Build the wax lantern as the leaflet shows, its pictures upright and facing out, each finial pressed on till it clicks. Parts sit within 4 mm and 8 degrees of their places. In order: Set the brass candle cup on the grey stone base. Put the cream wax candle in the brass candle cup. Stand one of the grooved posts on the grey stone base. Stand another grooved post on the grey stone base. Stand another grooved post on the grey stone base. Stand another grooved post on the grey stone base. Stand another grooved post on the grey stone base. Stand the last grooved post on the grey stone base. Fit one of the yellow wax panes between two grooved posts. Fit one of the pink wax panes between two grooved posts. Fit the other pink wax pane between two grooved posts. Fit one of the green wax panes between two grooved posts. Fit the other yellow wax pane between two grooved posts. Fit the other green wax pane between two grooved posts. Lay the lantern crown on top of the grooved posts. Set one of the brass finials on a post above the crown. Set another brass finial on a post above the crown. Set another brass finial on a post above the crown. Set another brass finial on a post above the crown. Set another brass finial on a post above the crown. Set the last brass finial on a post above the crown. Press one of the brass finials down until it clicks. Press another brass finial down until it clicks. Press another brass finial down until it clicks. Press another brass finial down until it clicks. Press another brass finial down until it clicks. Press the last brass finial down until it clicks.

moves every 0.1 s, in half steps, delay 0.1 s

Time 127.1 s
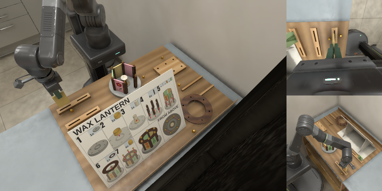C556 R410656357500600500431500572004e430541425

R580452527500408500500
R590470529502400500500
R590474531502398500500
R590476531500398498500
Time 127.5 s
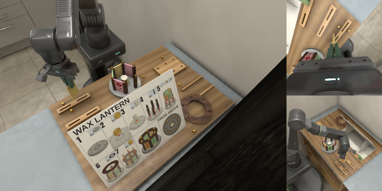C556 R427646363499600500401499513004e436535437

R590476531500398498500
R590478529500398500500
R588476529500396500500
R588476529502396500500
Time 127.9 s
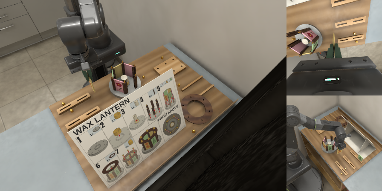C556 R449640369499600500426499433004e442532448

R588476529502398498500
R590478529500398498500
R590478531500398498500
R590476529500398500500
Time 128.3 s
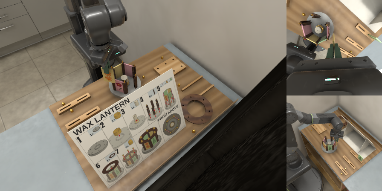C556 R466636375500600500484500401004e445531452

R586478527500400500500
R574494525500412498500
R560510521500430498500
R534522511500460498500
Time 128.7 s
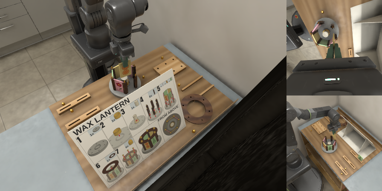C556 R483634380500600500551500414004e449531455

R510524504500486500500
R498516502
hold
hold
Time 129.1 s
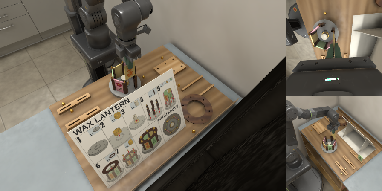C556 R486638381500600500561500421004e452532453

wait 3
R498498500
hold
R498500500
hold
hold
R498506502500500498500
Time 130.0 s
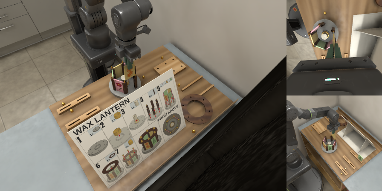C556 R486638381500600500561500421004e452532453

R498514502502500498500
R498518502
R500518500
R500522500
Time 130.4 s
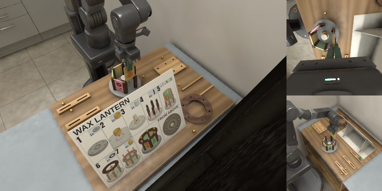C556 R486641381501600501561500421004e453533451

R500530502
R500542502
R498552502
R498558502
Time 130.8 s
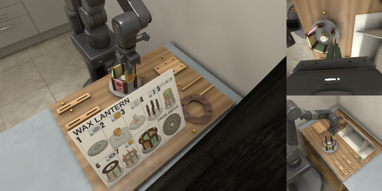C556 R486647381500600501561500421004e455534448

R500558502
R500548502
R498536502
R498524502
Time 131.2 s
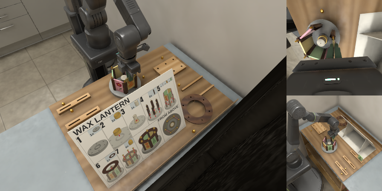C556 R486660381500600501561500421004e459537442

R500514500
hold
hold
R498500502500500498516
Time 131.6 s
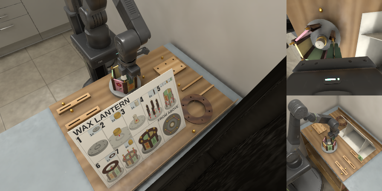C556 R486663381500600501561500421004e461538440

hold
R498500502500500500500
hold
hold
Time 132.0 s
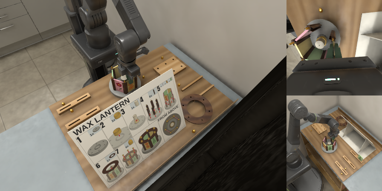C556 R486663381501600501561500420014e461538440

R500498502
R500492502
R500464502
R496436496
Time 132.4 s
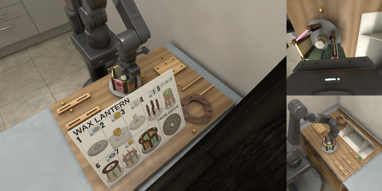C556 R486660381501600501561500421020e460537442

R480426476
R461438453500500500503
R443468429
R433498413
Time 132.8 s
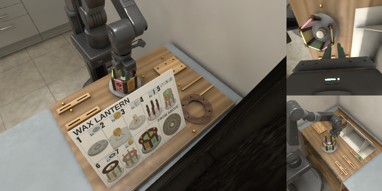C556 R481648374501600500561500421020e455535444

R429512407498500502500
R429512407
R427512409
R427512409
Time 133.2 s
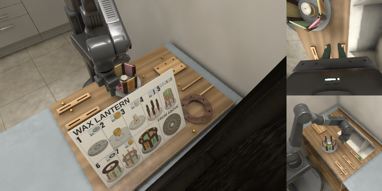C556 R465650354501600500561500421023e452540431

R429512409
R429510409
R429510409
R431510409
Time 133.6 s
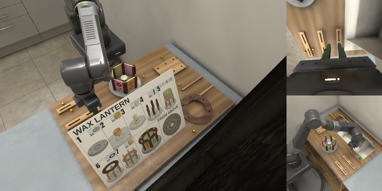C556 R450653333501600500561500421023e448548416

R437514419
R447516435
R469522462
R492524488
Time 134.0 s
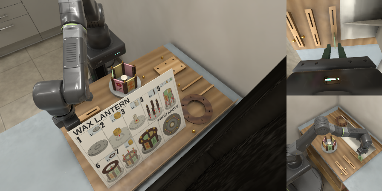C556 R437658316501600500561500421023e442560400

R502516502
hold
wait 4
R502496504
hold
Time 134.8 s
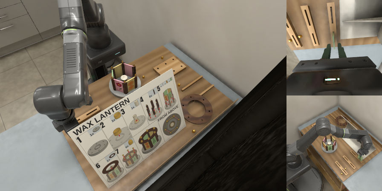C556 R437660316500600500561500421023e443561400

hold
R500498504
hold
R500500504
R502514504500500502500
R502528506
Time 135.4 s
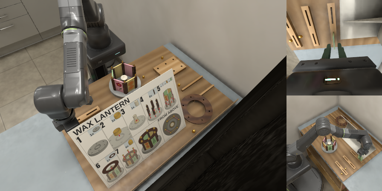C556 R437660316500600500561500421023e443561400

R500536506
R500532504
R500522502
R500512502
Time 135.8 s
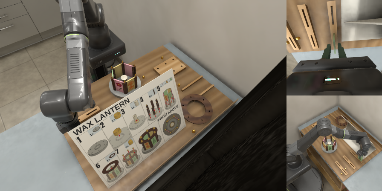C556 R437667317499600500561500421023e443563398

hold
R500500502
R500498504500500500477
hold
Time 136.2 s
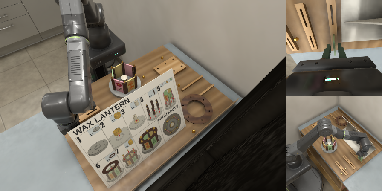C556 R437669317499600500561500421023e443564397

R500498502
hold
hold
hold
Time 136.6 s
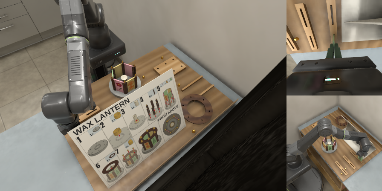C556 R437669317500600500561500421004e443564397

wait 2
R500474504
R504446506500502500500
R516422526498518500500
R533416550498536500500
R553430577500556500500
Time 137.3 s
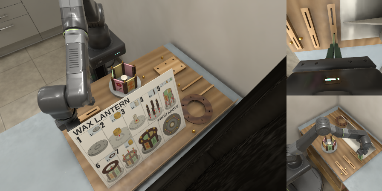C556 R438659319500600500556500417004e443559402

R567452593502572500500
R571462601502578500500
R572462605500578498500
R572462605500580498500
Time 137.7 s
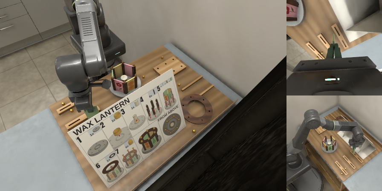C556 R451647337499600500511500401004e448546419

R572462605500580498500
R572464603502580500500
R574462603502580500500
R574462603502580498500
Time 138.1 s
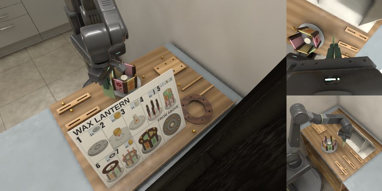C556 R469639362499600499447499415004e450534443

R572462605500580498500
R572462605500580498500
R569468599502576498500
R557500581502562498500
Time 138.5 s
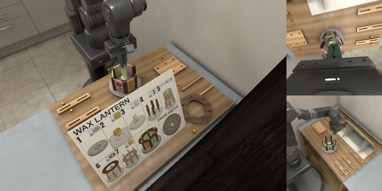C556 R482632381500600499412499453004e448531457

R541532557502546500500
R522540530502526500500
R506530510
R500516500
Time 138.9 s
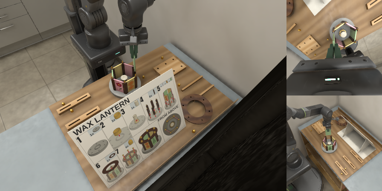C556 R492635394499600500401499487004e449530461

hold
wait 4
R498500500
hold
R498500500
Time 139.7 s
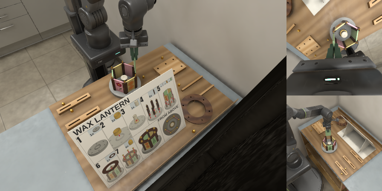C556 R492638394500600500401500487004e449530460

hold
hold
R498506500
R498514500
R500518502
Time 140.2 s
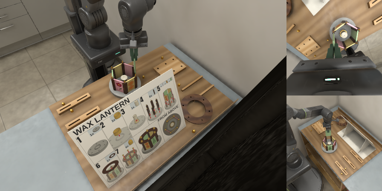C556 R491639394500600500401500487004e450530459

R500518502
R500524502
R498532500
R498542500
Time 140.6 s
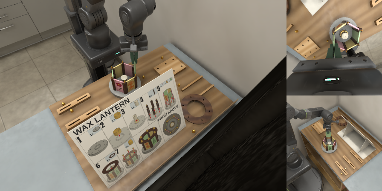C556 R491644394500600500401500487004e452531458

R498552502
R500558502
R500558500
R500548500
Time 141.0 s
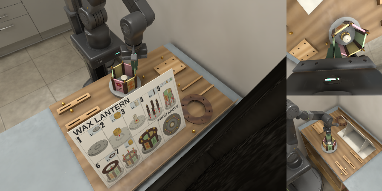C556 R491657394500600500401500487004e458534451

R498536502
R498524502
R498514502
hold
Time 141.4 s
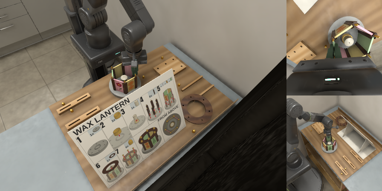C556 R491663394500600500401500487004e461536448

R500500502
hold
hold
R498500500500500498516
hold
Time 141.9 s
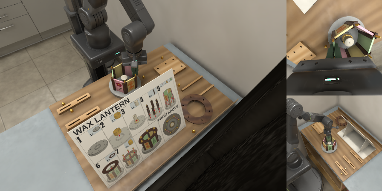C556 R491663394500600500401500487004e462536448

hold
hold
hold
hold
R500480502
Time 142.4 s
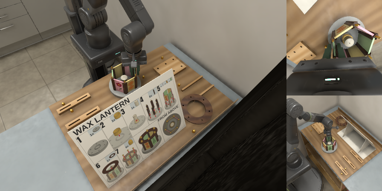C556 R491663394501600500401501487020e461536448

R500448502
R528446502500488500500
R578478501502464500500
R618510500506448502534
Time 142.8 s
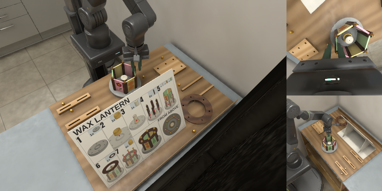C556 R499655394501600501403501475020e461535451

R634524498506442500500
R634526494506440498500
R630526484506438498500
R626526470506438496500
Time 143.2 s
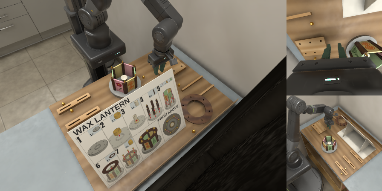C556 R528661392499600505424502436045e480544443

R623526456506438496500
R617526442506438496500
R613526432506440494500
R603526430506444494500
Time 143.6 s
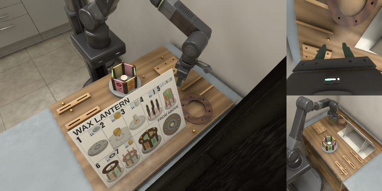C556 R551666383497600509455507411054e494557436

R591526437506450494500
R563528453504464494500
R528530478502484496500
R504522494500496498500
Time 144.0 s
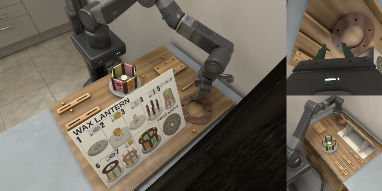C556 R568672371497599512486512402054e508578426

hold
R496502500
hold
hold
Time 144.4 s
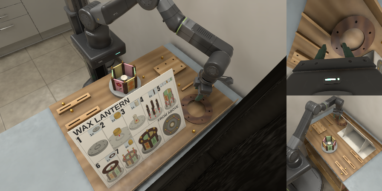C556 R568675371498599512487512402054e509580425

hold
hold
R496496500
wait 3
R500516502498500500500
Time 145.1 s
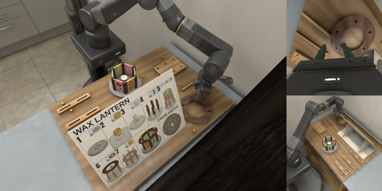C556 R568674371498599512487512402054e509580425

R502532502
R502538502498500498500
R498532500
R496522500
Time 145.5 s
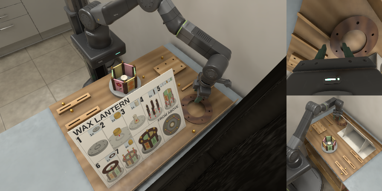C556 R569680371498599511487511401054e511582424

R498514500
R498506500
hold
hold
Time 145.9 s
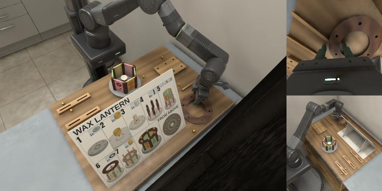C556 R569684371498599511487511401054e511584424

R498498500500500500460
R498498500500500500460
R498498502500500500460
R498498502500500500460
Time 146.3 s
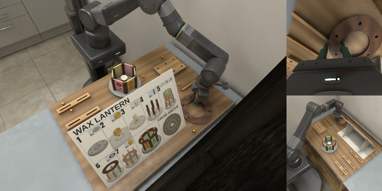C556 R568684371498599511487510401036e511584424

R498498504500500500490
R498498504500500500490
R498498504500500500490
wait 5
R498478504
R496454506
